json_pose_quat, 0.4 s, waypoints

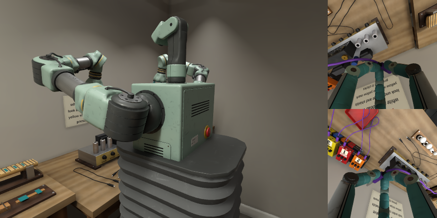R 471 -515 371, 21 4 -98, -13 99 1, 5, tips 0 -13 145, 6 8 143, -4 8 143. L 544 -28 336, 25 2 -97, -6 100 0, 6, tips 0 12 145, 7 -9 143, -3 -10 143. Base. Camera -267 516 482, 54 -82 -17, -83 -55 1
{"right": {"position": [0.471, -0.515, 0.371], "rotation": [0.106, -0.064, 0.992, 0.011], "gripper": 0.005, "thumb": [0.000, -0.013, 0.145], "index": [0.006, 0.008, 0.143], "middle": [-0.004, 0.008, 0.143]}, "left": {"position": [0.544, -0.028, 0.336], "rotation": [0.125, -0.032, 0.992, 0.006], "gripper": 0.006, "thumb": [0.000, 0.012, 0.145], "index": [0.007, -0.009, 0.143], "middle": [-0.003, -0.010, 0.143]}, "base": [0.000, 0.000, 0.000]}

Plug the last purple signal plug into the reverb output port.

{"right": {"position": [0.471, -0.517, 0.371], "rotation": [0.105, -0.066, 0.992, 0.009], "gripper": 0.019, "thumb": [0.000, 0.011, 0.130], "index": [-0.017, -0.009, 0.123], "middle": [0.019, -0.011, 0.121]}, "left": {"position": [0.467, -0.114, 0.359], "rotation": [0.125, 0.049, 0.991, -0.007], "gripper": 0.019, "thumb": [0.000, -0.012, 0.130], "index": [-0.017, 0.010, 0.122], "middle": [0.018, 0.010, 0.122]}}
